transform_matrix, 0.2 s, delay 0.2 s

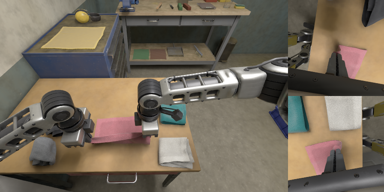R 333 -16 898, -2 0 -100, -100 -7 2, 3. L 311 205 894, 5 1 -100, 100 7 5, 3. Base. Head 0 49. Camera 118 0 1347, 66 0 -75, 0 -100 0
right matrix: 0.069 -0.997 -0.017 0.333 -0.998 -0.069 -0.003 -0.016 0.002 0.017 -1.000 0.898; gripper: 0.003
left matrix: -0.065 0.997 0.046 0.311 0.998 0.065 0.006 0.205 0.003 0.046 -0.999 0.894; gripper: 0.003
base: 0.000 0.000 0.000
head: -0.001 0.851

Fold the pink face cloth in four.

right matrix: 0.086 -0.993 -0.077 0.366 -0.996 -0.085 -0.010 -0.014 0.004 0.078 -0.997 0.893; gripper: 0.001
left matrix: -0.080 0.997 0.008 0.340 0.997 0.080 0.008 0.209 0.007 0.009 -1.000 0.888; gripper: 0.000
head: -0.003 0.853
